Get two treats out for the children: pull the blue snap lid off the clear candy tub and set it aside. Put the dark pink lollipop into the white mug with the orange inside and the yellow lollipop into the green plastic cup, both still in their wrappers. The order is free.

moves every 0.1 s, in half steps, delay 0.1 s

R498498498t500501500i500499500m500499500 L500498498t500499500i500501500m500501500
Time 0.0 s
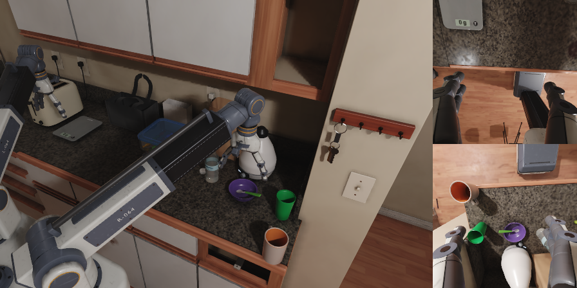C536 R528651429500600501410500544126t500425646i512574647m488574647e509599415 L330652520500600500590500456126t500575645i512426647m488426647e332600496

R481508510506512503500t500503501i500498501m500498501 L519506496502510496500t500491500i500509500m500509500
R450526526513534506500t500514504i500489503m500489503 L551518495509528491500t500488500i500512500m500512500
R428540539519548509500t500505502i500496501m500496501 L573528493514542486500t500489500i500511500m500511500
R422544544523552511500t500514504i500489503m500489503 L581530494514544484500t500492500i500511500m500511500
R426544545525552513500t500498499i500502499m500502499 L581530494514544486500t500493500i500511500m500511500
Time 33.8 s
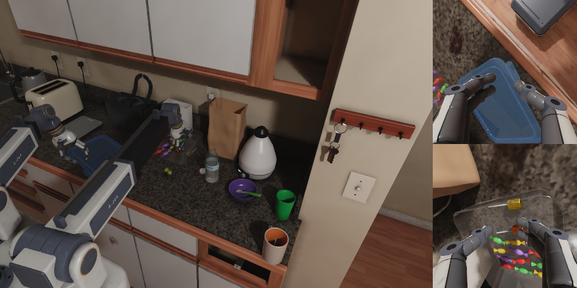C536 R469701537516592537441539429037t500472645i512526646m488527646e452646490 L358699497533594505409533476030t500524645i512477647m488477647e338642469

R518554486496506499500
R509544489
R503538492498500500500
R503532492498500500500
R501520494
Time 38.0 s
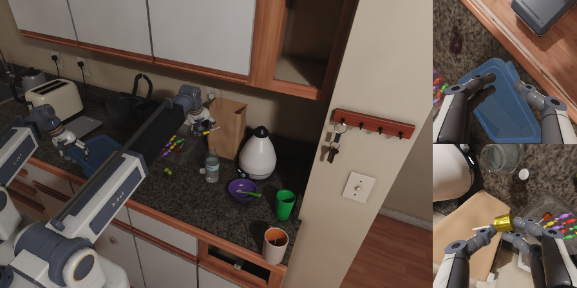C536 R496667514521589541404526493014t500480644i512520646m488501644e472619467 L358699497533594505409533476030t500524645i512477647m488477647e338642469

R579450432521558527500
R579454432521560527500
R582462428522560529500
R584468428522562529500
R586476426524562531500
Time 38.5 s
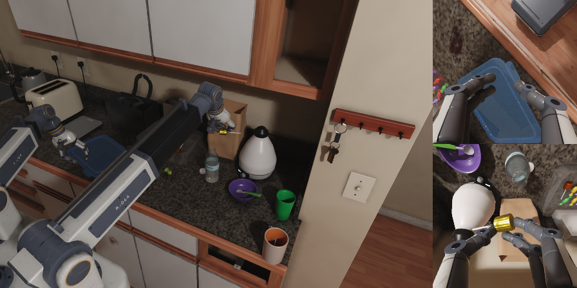C536 R516655497522586547411499545014t500480644i512520646m488501644e488610449 L358699497533594505409533476030t500524645i512477647m488477647e338642469

R586482426524562531500
R586490426524562533500
R586498426524562533500
R586506426526560534500
R586514426526560534500
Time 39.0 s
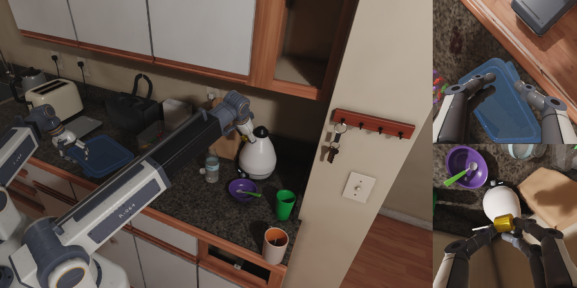C536 R538652479525582551452465580014t500480644i512520646m488501644e505609431 L358699497533594505409533476030t500524645i512477647m488477647e338642469

R584522426526558536500i500489497m500501501
R584528428526556536500
R582536430526554536500
R579542432524554535500
R577546431524552535500
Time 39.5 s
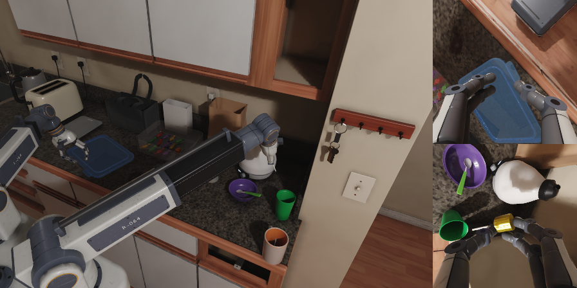C536 R560659461527578557509439579014t500480645i512520647m488502645e522617414 L358699497533594505409533476030t500524645i512477647m488477647e338642469

R573552435524550533500m500499499
R559562447519540527500
R541564461514530520500
R521542479507516511500
Rm500501501
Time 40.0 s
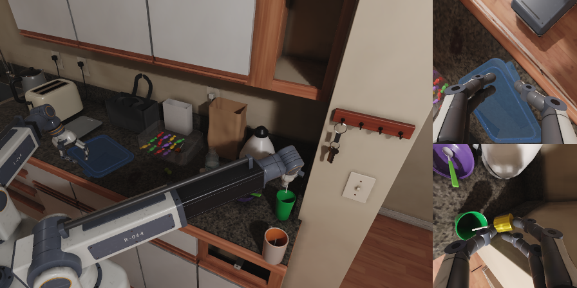C536 R577673447529575560552435555014t500480645i512520647m488501644e536631401 L358699497533594505409533476030t500524645i512477647m488477647e338642469

hold
hold
hold
hold
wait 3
R495514495
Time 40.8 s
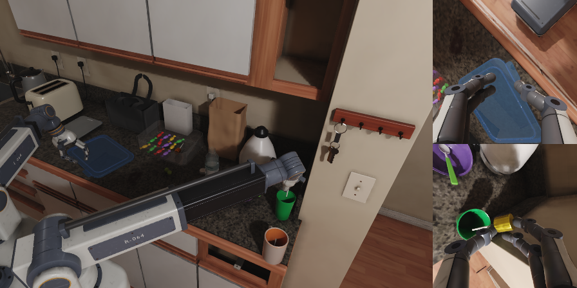C536 R577675446529575560555436553014t500480645i512520647m488502645e536633400 L358699497533594505409533476030t500524645i512477647m488477647e338642469

R493530491
R494538487
R494536485
R494538485
R494536487
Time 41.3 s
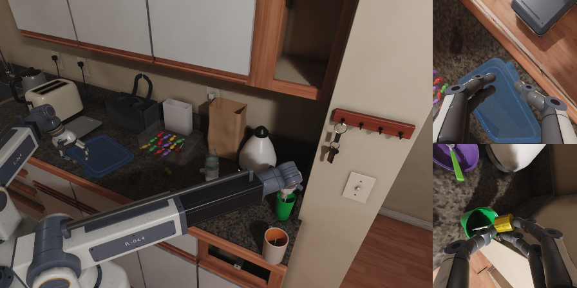C536 R576682444529575560555436553014t500480645i512520647m488502645e535639398 L358699497533594505409533476030t500524645i512477647m488477647e338642469

R495522491
hold
hold
hold
Rt500503499i500494498
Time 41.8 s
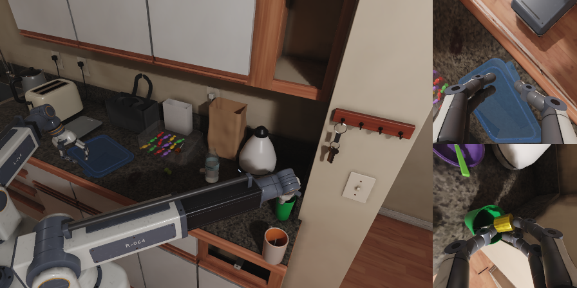C536 R576688442529575560555436553014t500480645i512520647m488502645e534643397 L358699497533594505409533476030t500524645i512477647m488477647e338642469

Rt500501500i500499500
Rt500498500i500502500m500502500
R498496498t500497500i500503500m500503500
Rt500496500i500504500m500505500
Rt500492500i500507500m500513501
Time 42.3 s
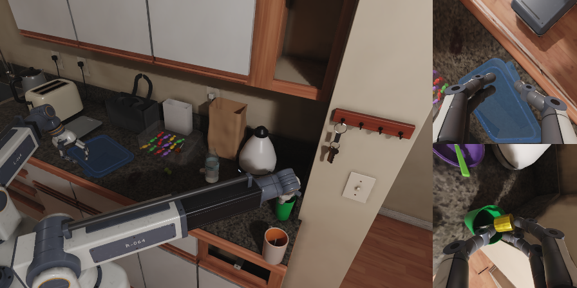C536 R576688442529575560555436553019t500477645i512522647m488503645e534643397 L358699497533594505409533476030t500524645i512477647m488477647e338642469

Ri500504500m500520502
Rt500498500i500501499m500518501
Rt500502501i500499500m500512501
Rm500506500
R498496500
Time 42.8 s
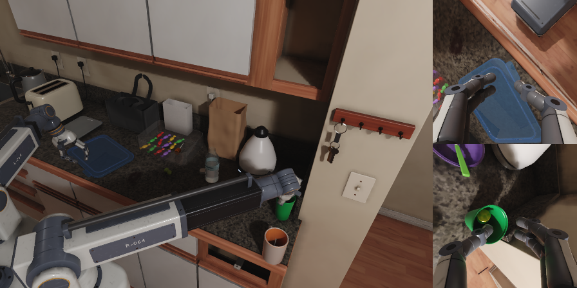C536 R576688442529575560555436553036t500472645i512526647m488524646e534643397 L358699497533594505409533476030t500524645i512477647m488477647e338642469

R498494500
R500488500
R500482498
R498466498t500499500
R498446498
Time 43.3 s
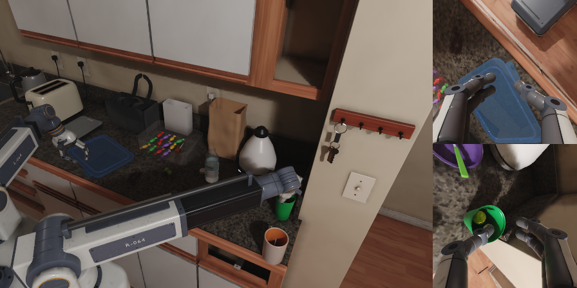C536 R576685442529575560555436553035t500473646i512526647m488526647e535642397 L358699497533594505409533476030t500524645i512477647m488477647e338642469

R498430500
R500426500
R500424500
R500424498
R498440498
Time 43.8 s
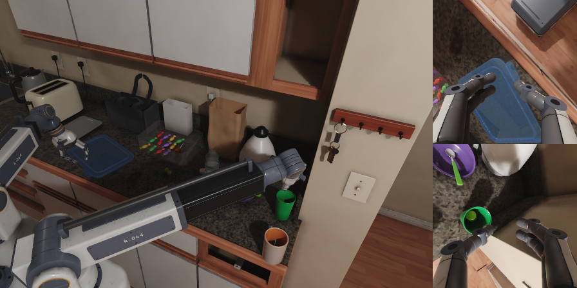C536 R576668442529575560555436553036t500473646i512526647m488526647e535628397 L358699497533594505409533476030t500524645i512477647m488477647e338642469

R498468498
hold
hold
hold
hold
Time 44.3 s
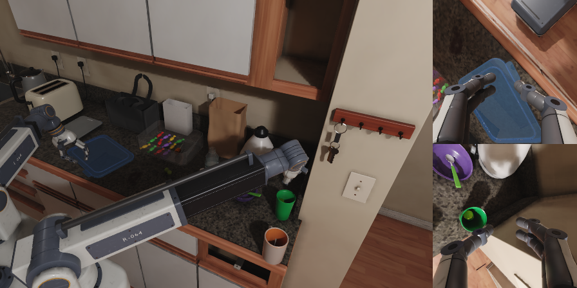C536 R576663442529575560555436553036t500473646i512526647m488526647e535622397 L358699497533594505409533476030t500524645i512477647m488477647e338642469

R498498500
hold
hold
hold
hold
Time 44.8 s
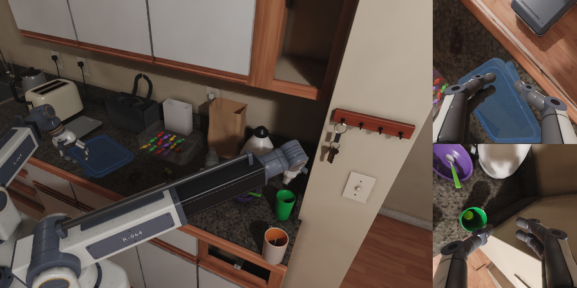C536 R576663442529575560555436553036t500473646i512526647m488526647e535622397 L358699497533594505409533476030t500524645i512477647m488477647e338642469

done
